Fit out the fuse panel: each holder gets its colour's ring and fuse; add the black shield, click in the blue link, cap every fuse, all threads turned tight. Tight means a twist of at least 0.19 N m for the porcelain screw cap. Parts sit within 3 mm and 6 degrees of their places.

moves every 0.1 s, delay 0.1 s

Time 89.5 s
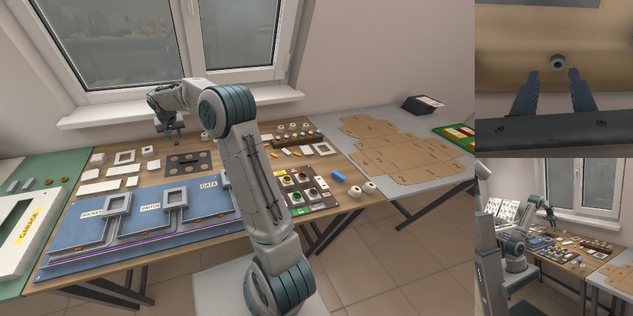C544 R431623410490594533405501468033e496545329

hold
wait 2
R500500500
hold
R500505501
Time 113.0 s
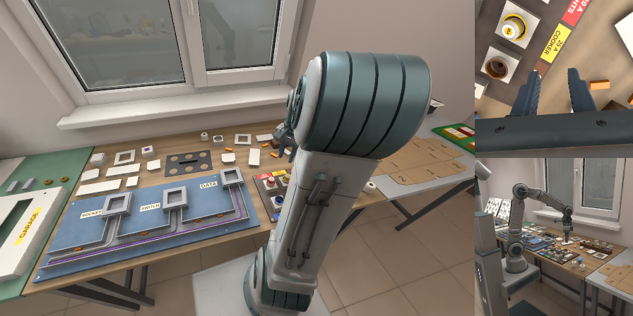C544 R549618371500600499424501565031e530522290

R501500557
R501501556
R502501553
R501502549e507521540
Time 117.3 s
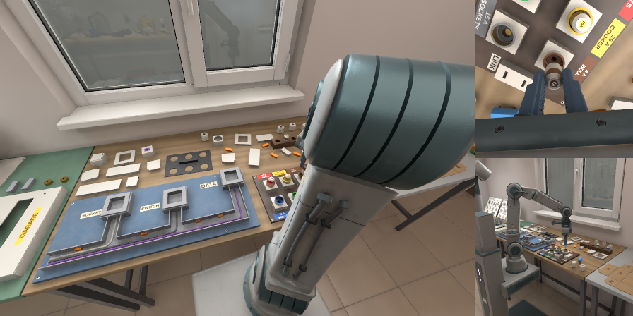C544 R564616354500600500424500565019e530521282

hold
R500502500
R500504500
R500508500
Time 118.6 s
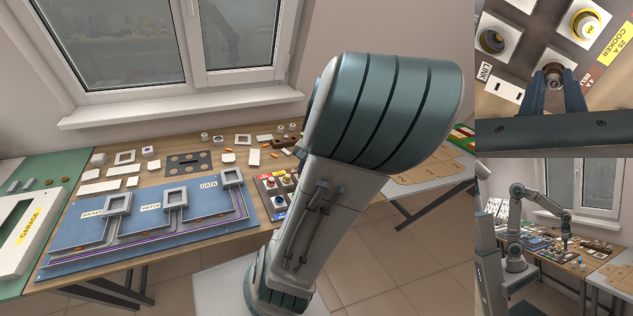C544 R564625355500600500424500565019e532522287

R499502500
hold
hold
R499502500500500500512
hold
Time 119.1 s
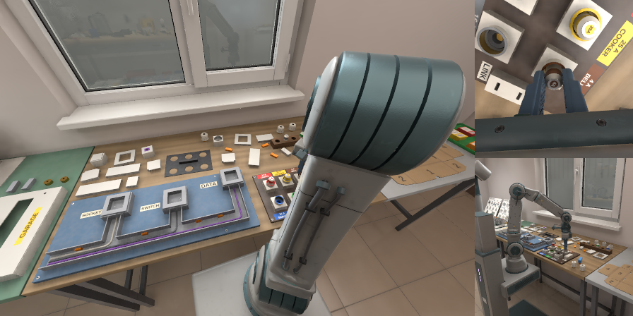C544 R564625355501600500424500565019e531522286

R500501500
hold
R500495500
R500487500
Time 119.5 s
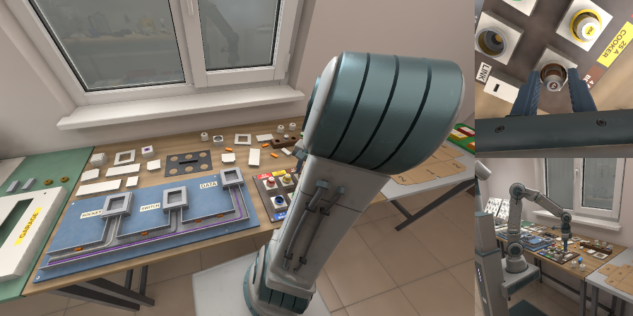C544 R564625354501600500424500565031e531522286

R503484505
R509486515
R515490527
R520494538
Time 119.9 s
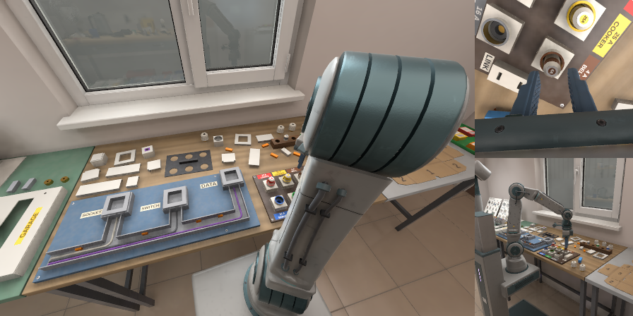C544 R565619357501600500424500565031e532522286

R523497544
R525500546
R526500547
R526500547
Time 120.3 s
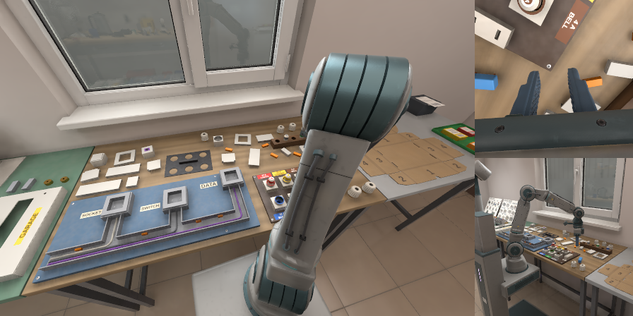C544 R575618375500600499424501565031e537526303

R525500547
R525501546
R525501546
R525500547
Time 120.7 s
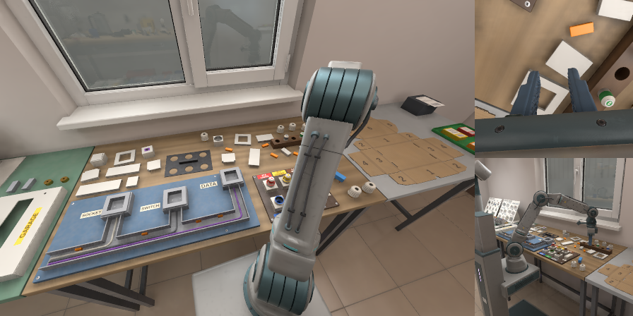C544 R586618395500600499424501565031e544536322

R524500546
R523501543
R519502536
R514505525
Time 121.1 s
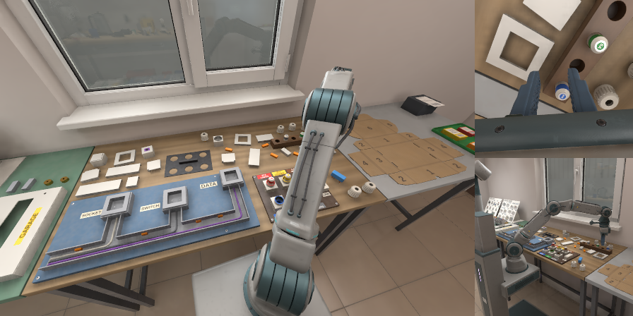C544 R597618415500600499424501565031e553553339

R508504514
hold
R500500501
hold
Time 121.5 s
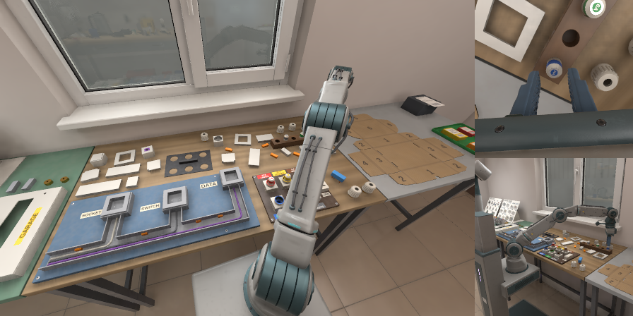C544 R601619422500600500424501566031e558563345

hold
R501508500
R501517500
R500518500
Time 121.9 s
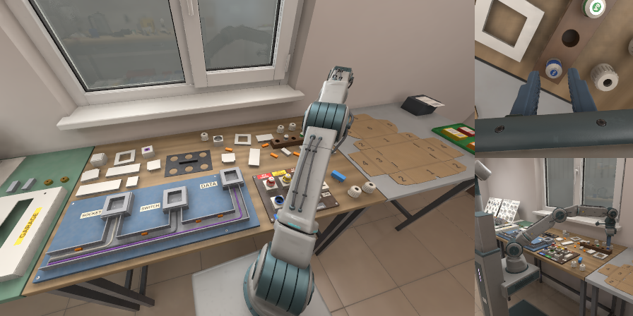C544 R601621422500600500425500566031e558563345

R499513500
R500506500
R500502500
hold
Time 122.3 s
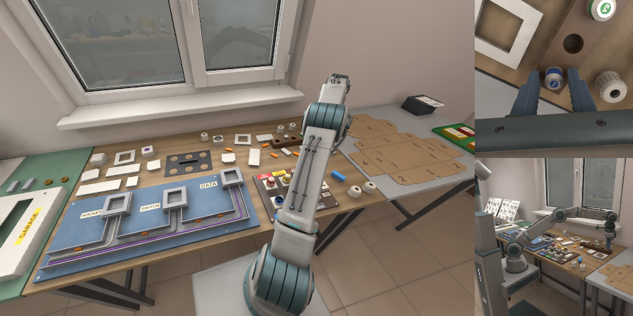C544 R601627422500600500424500566031e557563346

R500500500500500500469
hold
hold
hold
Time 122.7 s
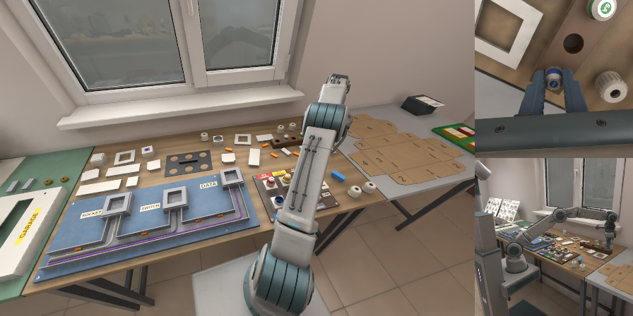C544 R601627422500600500424500566019e558563346

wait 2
R500490500
R499479499
R497469496
R494465490
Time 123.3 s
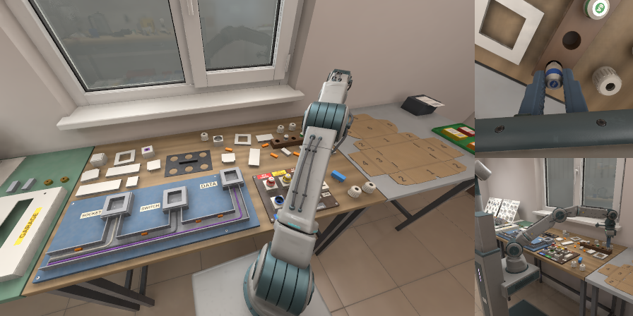C544 R601621422500600500424500566019e557562345

R485470478
R477478466
R472487459e478454459
R471495457
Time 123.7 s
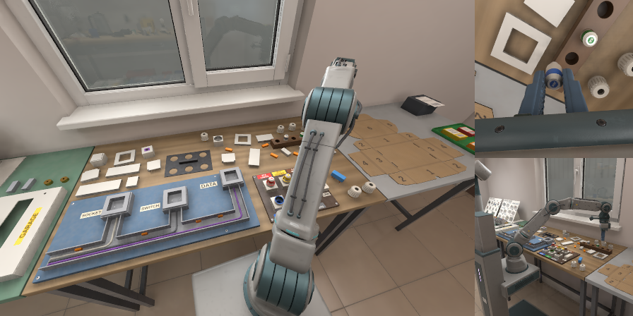C544 R594609411501600500424500566019e552549336

R471499456
R470500456
R471500456
R471500456
